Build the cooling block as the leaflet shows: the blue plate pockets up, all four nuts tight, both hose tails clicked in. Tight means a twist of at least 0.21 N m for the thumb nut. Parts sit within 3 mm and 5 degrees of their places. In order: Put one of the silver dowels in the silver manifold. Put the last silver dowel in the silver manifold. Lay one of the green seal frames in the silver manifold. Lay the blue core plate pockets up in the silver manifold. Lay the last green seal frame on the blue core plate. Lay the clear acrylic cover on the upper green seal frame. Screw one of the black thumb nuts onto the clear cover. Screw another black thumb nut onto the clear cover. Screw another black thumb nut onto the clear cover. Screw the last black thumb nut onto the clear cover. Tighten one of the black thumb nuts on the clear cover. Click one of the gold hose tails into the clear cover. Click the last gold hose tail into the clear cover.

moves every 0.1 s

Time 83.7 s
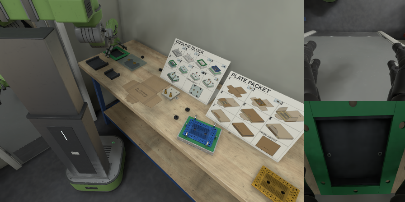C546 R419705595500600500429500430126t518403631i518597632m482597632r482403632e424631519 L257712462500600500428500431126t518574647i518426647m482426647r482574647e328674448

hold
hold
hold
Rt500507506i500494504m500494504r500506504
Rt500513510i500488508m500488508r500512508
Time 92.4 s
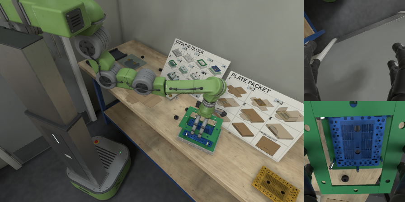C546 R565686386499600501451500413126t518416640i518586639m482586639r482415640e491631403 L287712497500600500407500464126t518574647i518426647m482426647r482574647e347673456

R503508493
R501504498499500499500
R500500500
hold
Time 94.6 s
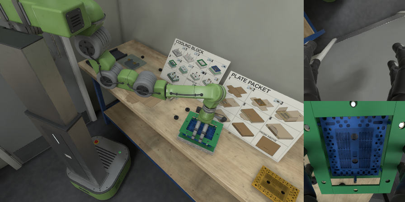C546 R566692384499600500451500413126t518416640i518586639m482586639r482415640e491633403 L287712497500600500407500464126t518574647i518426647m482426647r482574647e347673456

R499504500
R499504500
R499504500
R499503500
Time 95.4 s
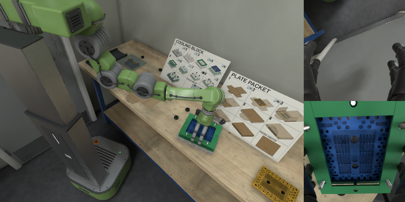C546 R566697384499600500451500413126t518416640i518586639m482586639r482415640e491635403 L287712497500600500407500464126t518574647i518426647m482426647r482574647e347673456

R498504500
R499503500
R499504500
R499504500
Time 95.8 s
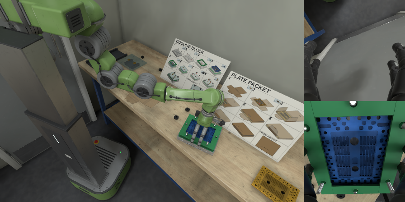C546 R566699384499600500451500413126t518416640i518586639m482586639r482415640e491636403 L287712497500600500407500464126t518574647i518426647m482426647r482574647e347673456

R498504500t500527509r500533510
R498503500
hold
R499499500500499500500
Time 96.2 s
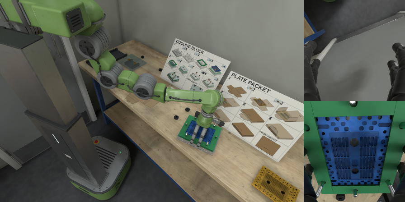C546 R566700384499600500451500413126t519416640i518586639m482586639r482415640e491637403 L287712497500600500407500464126t518574647i518426647m482426647r482574647e347673456

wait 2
Rt500521508i500471510m500472510r500526509
Rt500508503i500489505m500490505r500509504
R499498500t500499500i500501500m500501500r500499500
R499497500t500499499i500501499m500501499r500499499
R499496500t500498499i500502499m500501499r500499499
R498495500t500498498i500502498m500502498r500498498
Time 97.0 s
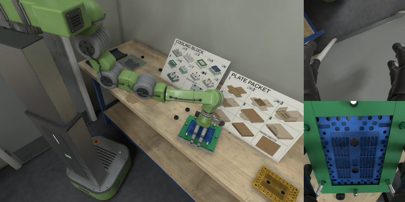C546 R566700384499600500451500413126t519413639i518589637m482588638r482413638e491636403 L287712497500600500407500464126t518574647i518426647m482426647r482574647e347673456

R498487500t500494495i500505496m500505496r500495496
R499476500t500490492i500510494m500510494r500490494
R500465500i500507495m500508495
R499457500i500505497m500505497
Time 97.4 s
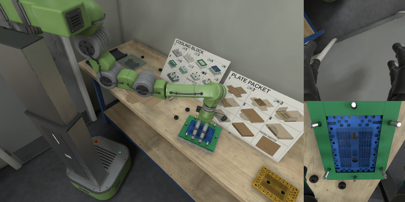C546 R566688384500600500451500413126t519404631i518597632m482597632r482404633e491633403 L287712497500600500407500464126t518574647i518426647m482426647r482574647e347673456

R497451503500501500500
R495452510500502501500r500499499
R489464526500502501500r500499499
R483478541500502501500
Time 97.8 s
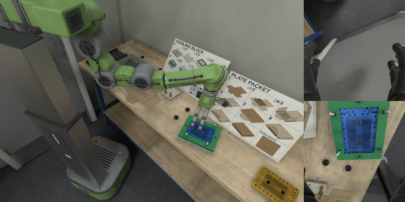C546 R563670392500600500449500414126t519403630i518597632m482597632r482403632e490625405 L287712497500600500407500464126t518574647i518426647m482426647r482574647e347673456

R479489549500502501500
R478494551501502501500
R478498551501502501500
R479500551500502501500
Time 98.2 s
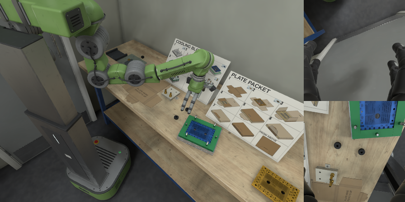C546 R553668414501600500447500416126t519403630i518597632m482597632r482403632e480627414 L287712497500600500407500464126t518574647i518426647m482426647r482574647e347673456

R479500551500502501500
R478500550501502501500
R478500550501502501500
R479500551501502501500
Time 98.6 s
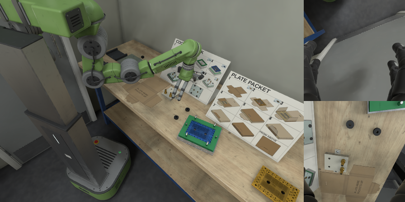C546 R544668436500600499444500417126t519403630i518597632m482597632r482403632e473629422 L287712497500600500407500464126t518574647i518426647m482426647r482574647e347673456

R479501551501502501500
R479501550501502501500
R478500549501502501500
R479500545500502500500
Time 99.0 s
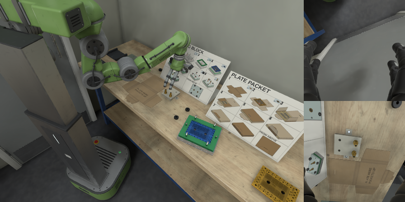C546 R535668458500600500441500419126t519403630i518597632m482597632r482403632e468630428 L287712497500600500407500464126t518574647i518426647m482426647r482574647e347673456

R487500527
R495500509
hold
R500499498
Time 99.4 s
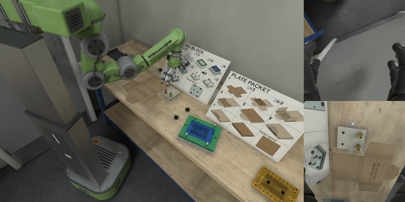C546 R533668463500600499441500419126t519403630i518597632m482597632r482403632e467631431 L287712497500600500407500464126t518574647i518426647m482426647r482574647e347673456

R498499502
R489500519501501500500
R479500538501502500500
R473499546500502500500
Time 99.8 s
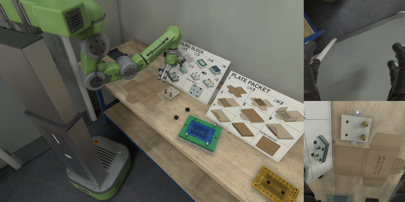C546 R527668474500600500439500421126t519403630i518597632m482597632r482403632e466632433 L287712497500600500407500464126t518574647i518426647m482426647r482574647e347673456

R470499546500502500500
R469499544
R468499542501502500500
R466500541501502501500e492499516
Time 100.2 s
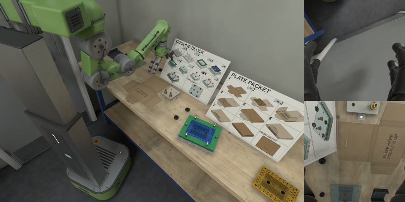C546 R512668494500600500437500423126t519403630i518597632m482597632r482403632e463633441 L287712497500600500407500464126t518574647i518426647m482426647r482574647e347673456

R466499540501502501500e491495516
R464499540501502500500e491496517
R463499540501502500500e491496518
R464500539501502500500e492494519
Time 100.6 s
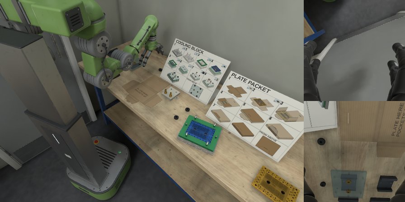C546 R496668512500600499434500425126t519403630i518597632m482597632r482403632e459631449 L286712497500600500407500464126t518574647i518426647m482426647r482574647e347673456

R464499539501502500500e492492521
R464499539501502501500e492494523
R464499539501502501500e492497525
R465499539501502500500e491498527
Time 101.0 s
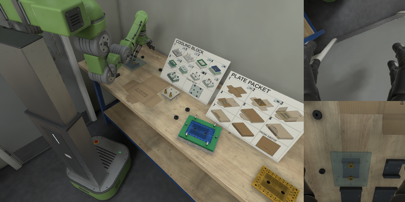C546 R480668530500600499432499427126t519403630i518597632m482597632r482403632e455627459 L286712497500600500407500464126t518574647i518426647m482426647r482574647e347672456

R465499539501502500500e491497528
R465500539
R466502537502502500500
R469504534502502500500
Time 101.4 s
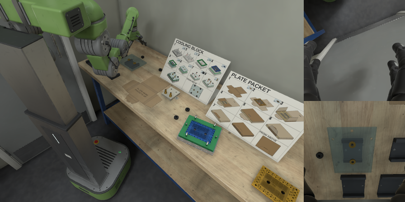C546 R465669547500600499430500429126t519403630i518597632m482597632r482403632e451626472 L286712497500600500407500464126t518574647i518426647m482426647r482574647e347673456

R474507528
R483509520501501500500
R490511512
R496511505
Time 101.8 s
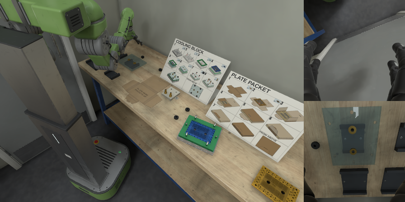C546 R457674555501600499429499430126t519403630i518597632m482597632r482403632e447625480 L286713497500600500407500464126t518574647i518426647m482426647r482574647e347673456

R500509500502500501500
R501504498
hold
hold
hold
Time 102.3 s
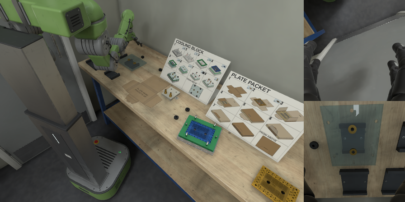C546 R457676555500600500429500430126t519403630i518597632m482597632r482403632e447627480 L286713497500600500407500464126t518574647i518426647m482426647r482574647e347673456

hold
R502500498
R503500497
hold
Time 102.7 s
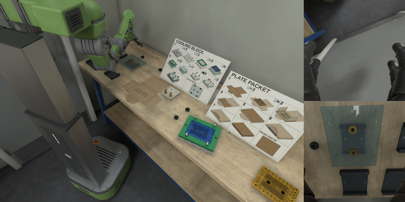C546 R458676555500600500429500430126t519403630i518597632m482597632r482403632e447628480 L286713497500600500407500464126t518574647i518426647m482426647r482574647e347673456

hold
hold
R500515500
R500531501
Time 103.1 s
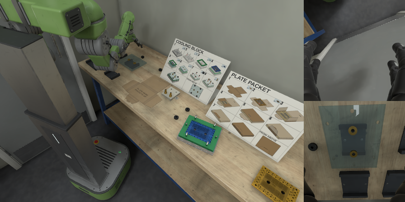C546 R457681555500600500429500430126t519403630i518597632m482597632r482403632e447629480 L286713497500600500407500464126t518574647i518426647m482426647r482574647e347673456

R500537501
R501537501500500500500
R501534501
R500529500
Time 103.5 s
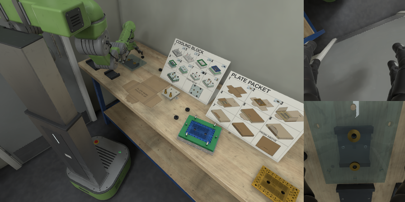C546 R458696556500600499429499430126t519403630i518597632m482597632r482403632e447635480 L286713497500600500407500464126t518574647i518426647m482426647r482574647e347673456

R500523499
R500517499
R500512499
R500507499
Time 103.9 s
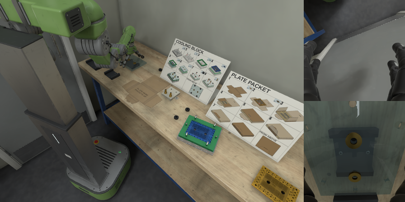C546 R457704557500600499429499430126t519403630i518597632m482597632r482403632e447637480 L286713497500600500407500464126t518574647i518426647m482426647r482574647e347673456

hold
R501500498
hold
hold
Rt500504503i500497502m500497502r500503502
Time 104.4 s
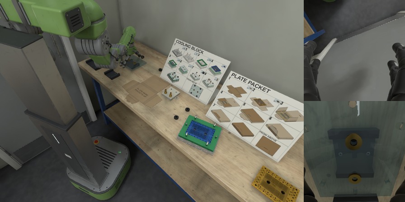C546 R457704556500600500429500430126t519403630i518597632m482597632r482403632e447637480 L286713497500600500407500464126t518574647i518426647m482426647r482574647e347673456

Rt500510508i500491506m500491506r500509506
Rt500513510i500487508m500487508r500513508
Rt500512509i500489508m500489508r500511508
Rt500511507i500490506m500490506r500510506
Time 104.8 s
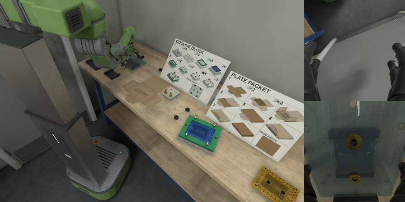C546 R458704557500600500429500430126t519413639i518589638m482589638r482412638e447637480 L286713497500600500407500464126t518574647i518426647m482426647r482574647e347673456

Rt500503501i500493503m500493503r500506503
Rt500511504i500479508m500479508r500519507
Rt500520507i500466511m500466511r500532510
Rt500523508i500464511m500463511r500537511
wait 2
R500496499
R500492499t500522508
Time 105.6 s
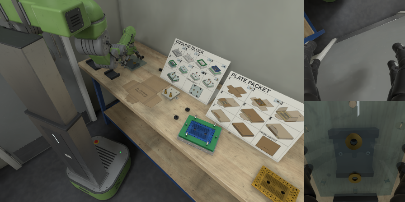C546 R457704556500600499429499430126t519415639i518586639m482586639r482414639e447637480 L286713497500600500407500464126t518574647i518426647m482426647r482574647e347673456

R501485499
R501479499
R500475499
R500475499
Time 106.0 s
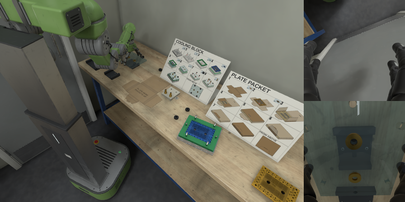C546 R458696557500600500429500430126t519415639i518586639m482586639r482414639e447636480 L286712497500600500407500464126t518574647i518426647m482426647r482574647e347673456

R500484499
hold
hold
R509494487
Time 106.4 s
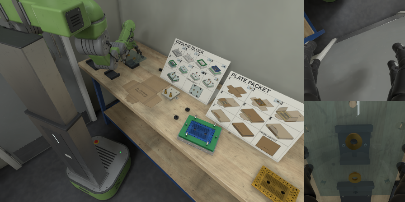C546 R457693557500600500429500430126t519415639i518586639m482586639r482414639e447634480 L286713497500600500407500464126t518574647i518426647m482426647r482574647e347673456

R518489474500499500500
R525487465500498500500
R529485460500498500500
R530485458
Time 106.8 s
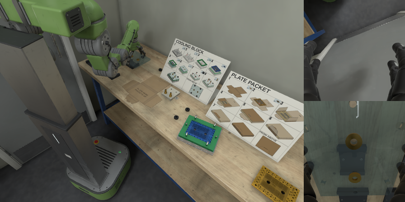C546 R467688543500600501431501428126t519415639i518586639m482586639r482414639e450639469 L286712497500600500407500464126t518574647i518426647m482426647r482574647e347673456

R531485459499498500500
R531485459
R531485458499498500500
R532486458499498500500
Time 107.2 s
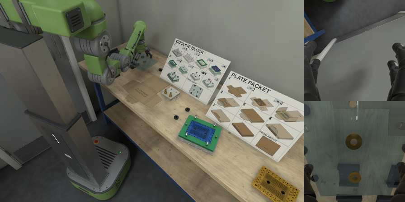C546 R481682526500600501433501426126t519415639i518586639m482586639r482414639e454640455 L286713497500600500407500464126t518574647i518426647m482426647r482574647e347673456

R532487459498498500500
R533488459498498500500
R535490460499498500500
R536492460499498500500
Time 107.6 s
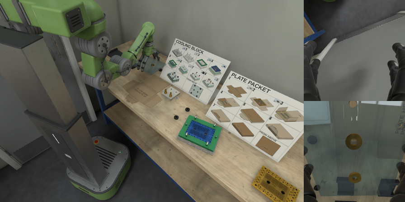C546 R496677508500600500435500424126t519415639i518586639m482586639r482414639e457637445 L286712497500600500407500464126t518574647i518426647m482426647r482574647e347673457

R536493461499498500500
R538495462
R538497462499498500500
R537497461
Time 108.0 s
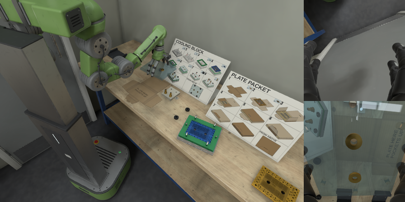C546 R512676492499600500438500422126t519415639i518586639m482586639r482414639e461635439 L287712497500600500407500464126t518574647i518426647m482426647r482574647e347673456

R535498460500498499500e509494487
R531498458500498499500
R527498454
R523498452500498500500e505502486
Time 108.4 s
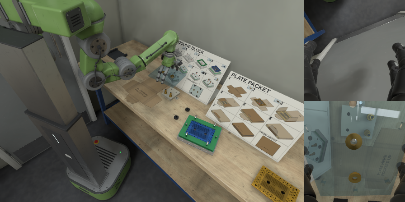C546 R526676474500600500440500420126t519415639i518586639m482586639r482414639e464633433 L287712497500600500407500464126t518574647i518426647m482426647r482574647e347673456

R520498451e504505486
R516498451499498499500e502504486
R515499450499498499500
R515500450499498500500
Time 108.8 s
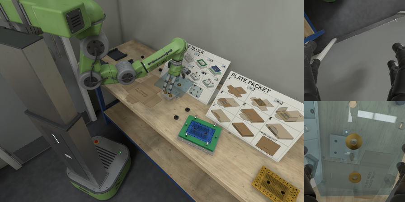C546 R535676452500600500443500418126t519415639i518586639m482586639r482414639e465635426 L287712497500600500407500464126t518574647i518426647m482426647r482574647e347673457

R516500450
R518501450499498500500
R519502451
R520503452500498499500
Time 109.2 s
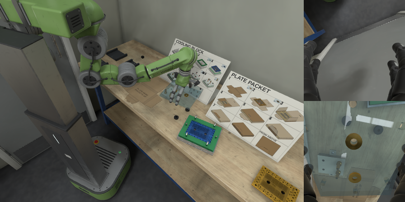C546 R543677430499600500445500416126t519415639i518586639m482586639r482414639e469634420 L287712497500600500407500464126t518574647i518426647m482426647r482574647e347673457

R521503452500498499500
R522503453499498500500
R522504454499498500500
R522504454t500523509r500534511
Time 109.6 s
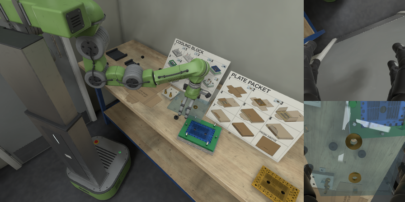C546 R553680410499600500448499415126t519415639i518586639m482586639r482414639e478632414 L287712497500600500407500464126t518574647i518426647m482426647r482574647e347673457

R522504455500499499500
R521504458499498498500
R519505461499498498500
R515505469
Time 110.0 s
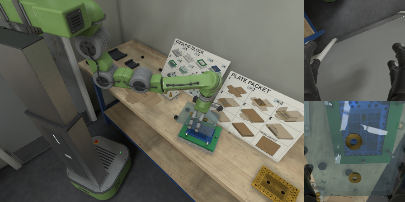C546 R562683391499600500450500413126t519415639i518586639m482586639r482414639e488630406 L287712497500600500407500464126t518574647i518426647m482426647r482574647e347673457

R511505477500499499500
R506506486
R503505494
R501502499
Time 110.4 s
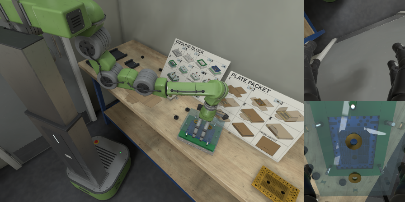C546 R566687383499600500451500413126t519414639i518586639m482586639r482414639e492630402 L287712497500600500407500464126t518574647i518426647m482426647r482574647e347673457

hold
R499498500
hold
hold
hold
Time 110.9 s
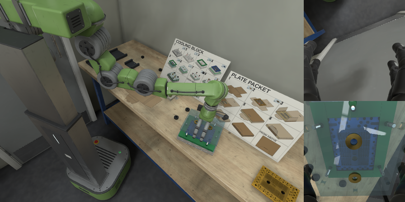C546 R566687383500600500451500413126t519414639i518586639m482586639r482414639e492630402 L287712497500600500407500464126t518574647i518426647m482426647r482574647e347673457

R498497501
R497496502
hold
hold
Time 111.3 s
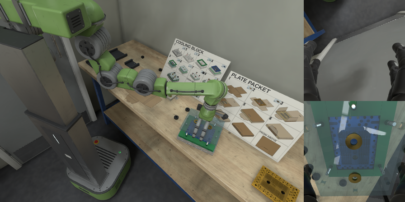C546 R566687384500600500451500413126t519414639i518586639m482586639r482414639e492630403 L287712497500600500407500464126t518574647i518426647m482426647r482574647e347673457

hold
hold
R498499500
R498500500
R498502500
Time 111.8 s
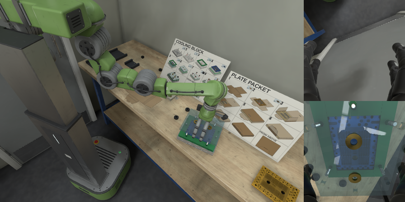C546 R566688384500600500451500413126t519414639i518586639m482586639r482414639e491631403 L287712497500600500407500464126t518574647i518426647m482426647r482574647e347673457

R498502500
R498503500
R499502499
R499502499
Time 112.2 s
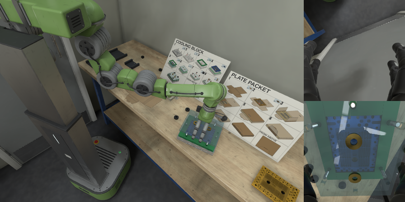C546 R566690383500600500451500413126t519414639i518586639m482586639r482414639e491632403 L287712497500600500407500464126t518574647i518426647m482426647r482574647e347673457

R499502500
R498503501
R498502500
R499502500
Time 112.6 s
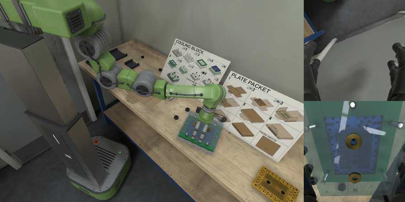C546 R566692383500600500451500413126t519414639i518586639m482586639r482414639e491633403 L287712497500600500407500464126t518574647i518426647m482426647r482574647e347673457

R499502500
R499502500
R499503500
R499503500
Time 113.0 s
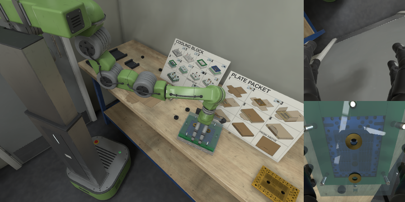C546 R566695384500600500451500413126t519414639i518586639m482586639r482414639e491634403 L287712497500600500407500464126t518574647i518426647m482426647r482574647e347673457

R499502500
R499501500
R498502500
R498502500
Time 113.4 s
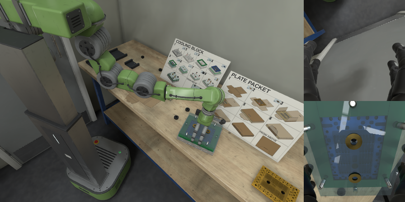C546 R566696384500600500451500413126t519414639i518586639m482586639r482414639e491634403 L287712497500600500407500464126t518574647i518426647m482426647r482574647e347673457

R499503500
R499503500
R499502500
hold
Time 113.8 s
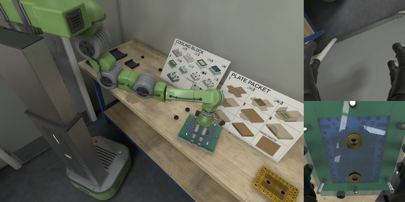C546 R566698384500600500451500413126t519414639i518586639m482586639r482414639e491635403 L287712497500600500407500464126t518574647i518426647m482426647r482574647e347673457

R498498500
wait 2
R499499500t500513506i500482508m500481508r500518508
Rt500501501i500498501m500498501r500502501
R498498500t500499499i500501499m500501499r500499499
R499497500t500499499i500501499m500501499r500499499
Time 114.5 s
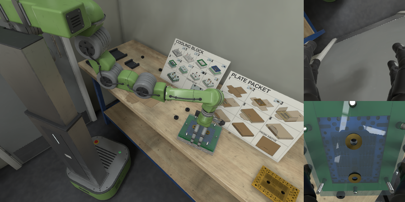C546 R566698384500600500451500413126t519413638i518588638m482588638r482412638e491635403 L287712497500600500407500464126t518574647i518426647m482426647r482574647e347673457

R499496500t500499499i500502499m500502499r500499499
R499496500t500498498i500502498m500502498r500498498
R498494500t500492493i500508495m500508495r500492495
R498489500i500507496m500507496r500493496
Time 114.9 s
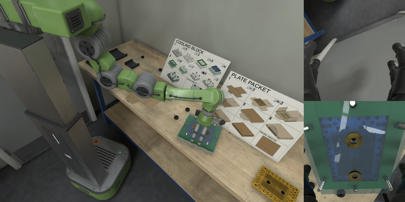C546 R566697384500600500451500413126t519410636i518591636m482590636r482410636e491635403 L287712497500600500407500464126t518574647i518426647m482426647r482574647e347673457

R499482500r500494497
R499476500t500498499
R499470500
R499468500
